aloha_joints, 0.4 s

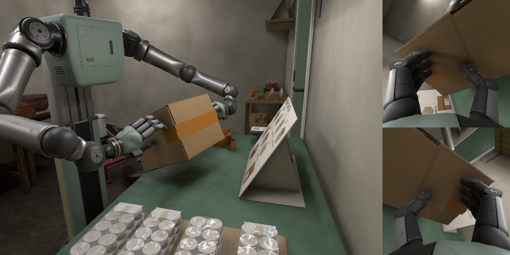R joints 20 41 -21 80 -69 43 44, 521 -147 198, 11 99 0, 49 -6 87, 59, tips 0 -40 145, 23 37 147, 0 37 147, -23 38 147. L joints 51 41 -63 61 -66 66 38, 549 134 199, -10 -100 0, -50 5 -86, 60, tips 0 40 145, 23 -38 146, 0 -38 147, -23 -38 147. Torso joints 782. Base. Camera 1026 -759 427, -50 83 -26, 86 51 -3
[0.890, 0.720, -1.101, 1.058, -1.148, 1.156, 0.660, 0.47, 0.000, 0.040, 0.145, 0.023, -0.038, 0.146, 0.000, -0.038, 0.147, -0.023, -0.038, 0.147, 0.355, 0.715, -0.358, 1.404, -1.205, 0.745, 0.762, 0.47, 0.000, -0.040, 0.145, 0.023, 0.037, 0.147, 0.000, 0.037, 0.147, -0.023, 0.038, 0.147, 0.782, 0.000, 0.000, 0.000]

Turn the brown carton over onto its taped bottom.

[1.021, 0.648, -1.277, 0.915, -1.210, 1.255, 1.068, 0.47, 0.000, 0.039, 0.145, 0.023, -0.038, 0.147, 0.000, -0.038, 0.147, -0.023, -0.039, 0.147, 0.326, 0.683, -0.302, 1.432, -1.201, 0.680, 1.288, 0.48, 0.000, -0.039, 0.145, 0.023, 0.041, 0.147, 0.000, 0.040, 0.147, -0.023, 0.039, 0.147, 0.782, 0.000, 0.000, 0.000]
